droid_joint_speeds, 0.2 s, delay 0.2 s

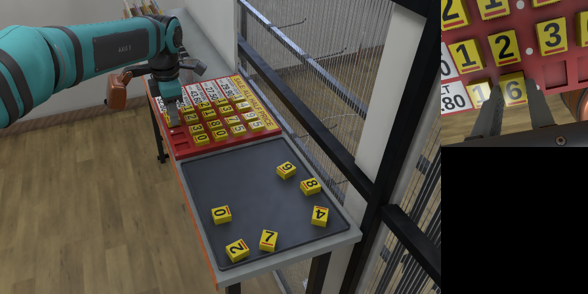R joints -71 14 94 0 73 -128, 295 683 40, 0 -1 -100, 32 -95 1, 27. Camera 449 -105 606, -3 76 -65, 100 1 -4

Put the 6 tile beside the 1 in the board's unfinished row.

[0.00, 0.00, 0.04, 0.00, -0.04, 0.00, 1.00]
